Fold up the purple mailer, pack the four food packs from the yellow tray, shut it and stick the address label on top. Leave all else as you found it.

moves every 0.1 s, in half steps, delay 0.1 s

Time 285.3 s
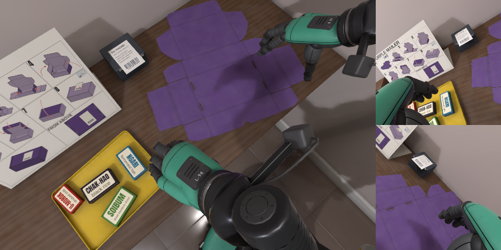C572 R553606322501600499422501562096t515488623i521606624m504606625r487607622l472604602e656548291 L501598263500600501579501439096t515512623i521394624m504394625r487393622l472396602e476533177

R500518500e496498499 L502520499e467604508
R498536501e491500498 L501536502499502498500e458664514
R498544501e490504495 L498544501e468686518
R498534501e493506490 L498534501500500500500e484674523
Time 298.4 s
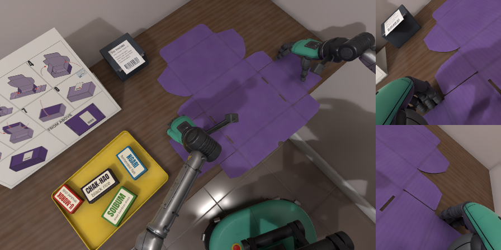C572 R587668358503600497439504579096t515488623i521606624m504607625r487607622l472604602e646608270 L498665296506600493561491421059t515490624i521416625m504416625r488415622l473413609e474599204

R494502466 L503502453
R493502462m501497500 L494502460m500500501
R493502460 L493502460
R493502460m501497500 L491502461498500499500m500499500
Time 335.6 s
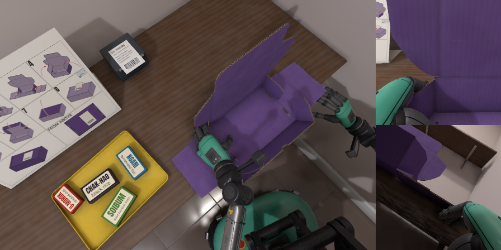C572 R613686330428544553464410526096t516488623i521606624m504605626r488604623l471604602e654641234 L519665299521575563581524446076t526495626i521403626m504405625r488409622l473409608e512637172

R494430508486500489500m500502499e544498443
R487428504482502489500r499505498e556492448
R485432492476502488500m500503499r500501499
R481432485471506492500 L502526501
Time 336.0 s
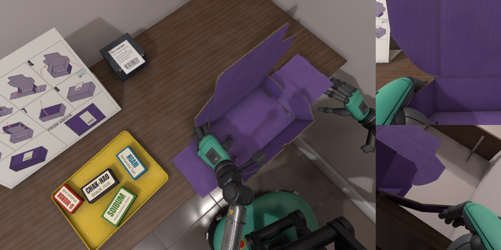C572 R612675330432555549458416535096t516488623i521606624m504606625r487607621l471604602e661641225 L519665299521574564581524446076t527495626i521403626m504405625r488409622l473409608e512637172

R476436482469508494500
R469442480468510499500
R468448482471508502500m500499500
R476468488480506504500
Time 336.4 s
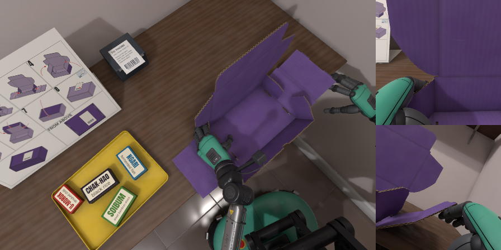C572 R607661325437567538458429557096t516488623i521605624m504607625r488607621l472604602e678634219 L519665299520574564581524446076t527495626i521403626m504405625r488409622l473409608e512637172

hold
R499500502
hold
hold
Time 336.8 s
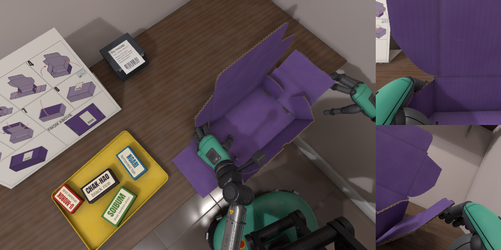C572 R606660324436568537460430560096t516488623i521605624m504607625r488607621l471604602e681632219 L519665299520574564581524446076t527495626i521403626m504405625r488409622l473409608e512637172

hold
Ri500501499
R501500504
Ri500502499
hold
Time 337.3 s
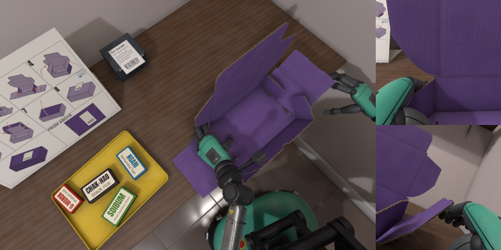C572 R606659324436568537460430560096t516488623i521606624m504607625r488607621l471604602e681632219 L519665299520574564581524446076t527495626i521403626m504405625r488409622l473409608e512637172

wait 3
Ri501499500
Ri501497501e480512489
Ri500496501e459522483
Ri500495502e448526478
Ri500495502e451522481
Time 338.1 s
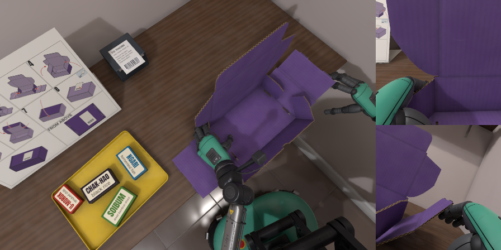C572 R606659325436568537460430560096t516488623i521603625m504606625r488607621l471604602e675636217 L519665299520574564581524446076t527495626i521403626m504405625r488409622l473409608e512637172

Ri500496501
hold
hold
Ri501500500
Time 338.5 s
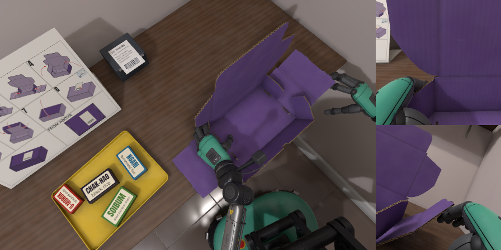C572 R606659324436568537460430560096t516488623i521597626m504606625r488607621l471604602e671637215 L519665299520574564581524446076t527495626i521403626m504405625r488409622l473409608e512637172

R491492497494502502500
R476476488484504503500
R462462478477508507500e535482498
R454460472477508507500e518490491
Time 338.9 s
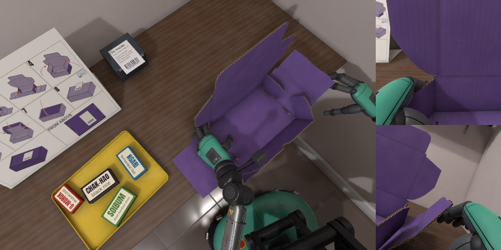C572 R603656323436570533462434565096t516488623i521597626m504606625r488607621l471604602e673636215 L519665299520574564581524446076t527495626i521403626m504405625r488409622l473409608e512637172

R451464469481508508500e486506479
R449472469485508506500e457516469
R449476467489508505500e443518461
R447480468493508504500i499500500e450512465
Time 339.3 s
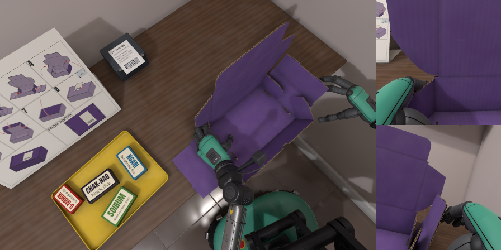C572 R594649316435570529470441575096t516488623i521597626m504606625r488607621l471604602e672636211 L519665299520574564581524446076t527495626i521403626m504405625r488409622l473409608e512637172

R457488473i499500500e472506475
R478496488i501500500e490502488
Ri501499500e499500498 L502526501
hold
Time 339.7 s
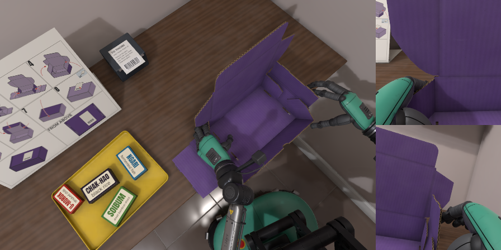C572 R587646311435570530473442577096t516488623i520596626m504606625r488607621l471604602e665638206 L519665299520574564581524446076t527495626i521403626m504405625r488409622l473409608e512637172

Ri501500500
R499502502
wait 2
R486502515499500498500i501499500e500504521
R471502529501498496500e495510541
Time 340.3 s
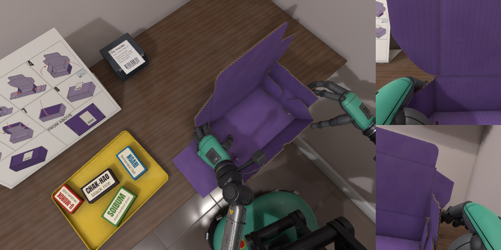C572 R586647312435570529472442577096t516488623i521596626m504606625r488607621l471604602e665638207 L519665299521574564581524446076t528495626i521403626m504405625r488409622l473409608e512637172

R463500536e485512548
R463500536503496495500i500499500e483512547
R460502528503496489500i500499501e487508548
R458504521505494482500t500502501i500499501e483508542
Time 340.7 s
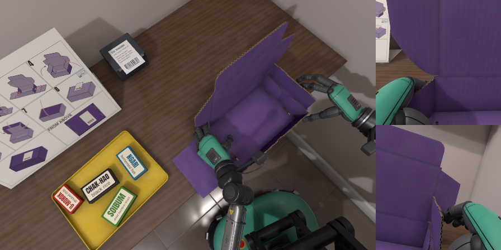C572 R579646318438573529468442575096t515486622i521595626m504606625r488607621l471604602e662640217 L519665299521574564581524446076t528495626i521403626m504405625r488409622l473409608e512637172

R460506506508490477500e480506531
R460510493509486472500t501504501
R463516486509484468500 L500526500
R464522485509484466500t502505502i502502500
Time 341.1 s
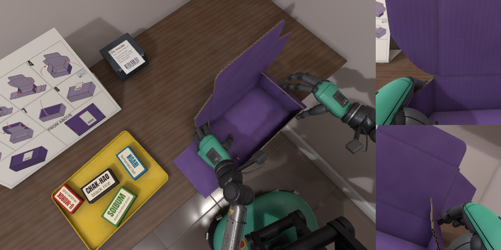C572 R573648317449581529452445568096t513485621i520594627m504606625r488607621l471604602e659641223 L519665300520574564581524446075t528494626i521403626m504405625r488409622l473409608e512637172

R469528488507484467500i502502499
R472534491505484467500t503506502i502502499
R476540497499482469500t503507502
R479542500492482473500
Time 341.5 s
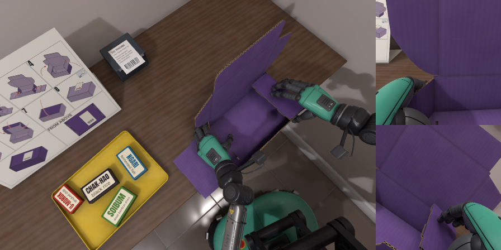C572 R569652315464589528436454561096t514485622i520598626m504606625r488607621l471604602e658641227 L519665299520574564581524446075t529494626i521403626m504405625r488409622l473409608e512637172

R488532501493486483500t502508503
Rt501509503i501498501
R497512503i501497501
Rt500510503i501496501
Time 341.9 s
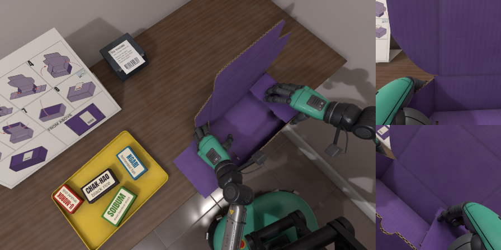C572 R567656314471593523427463557096t517485622i521599626m504607625r488607621l471604602e658641233 L519665299520574564581524446075t529494626i521403626m504405625r488409622l473409608e512637172

R497510505498500501500t500511503m500498501
Rt499511503i500495501
R500514500505490494500t499511503 L502526499
R505518496511478488500t499512503i500495501 L502528499
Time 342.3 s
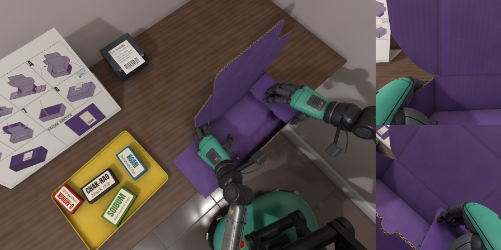C572 R568657314472593523426463556096t517486622i521597626m504607625r488607621l471604602e659640234 L519666299520574564581524446075t529494626i521403626m504405625r488409622l473409608e512637172

R512522497517470487500i500495501m501498501
R516522499517468489500t497510502
R520520505518466491500t495507502
R523516508519466492500t494505501i499496501
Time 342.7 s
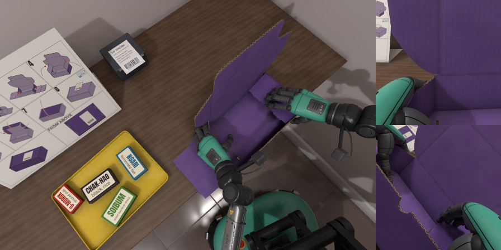C572 R570660313474592529413465534092t518494625i522596626m504606626r488607621l471604602e668636240 L519666299520574564581524446075t531494626i521403626m504405625r488409622l473409608e512637172

R526514511519466494500t495502500m500500499
R526510511519466494500t495501499
R523508516519466494500t495499499i499500500
R518506520517466495500t495498499m500499500e526466540
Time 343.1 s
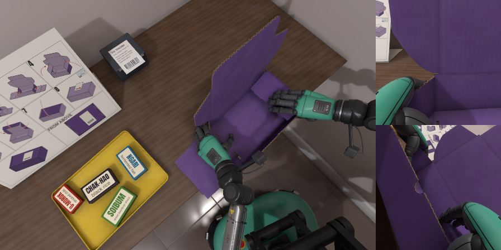C572 R575661314470589534406466509094t516493624i521596627m504608625r488607621l471604602e679628247 L519666300520574564581524446076t532495625i521403626m504405625r488408622l473409608e513637172

R513506523517466493500t495499499i499500500m500498501
R508502527518466491500t496500499
R506502527518466491500m500497501
R508502527518466491500t502497500m500497500
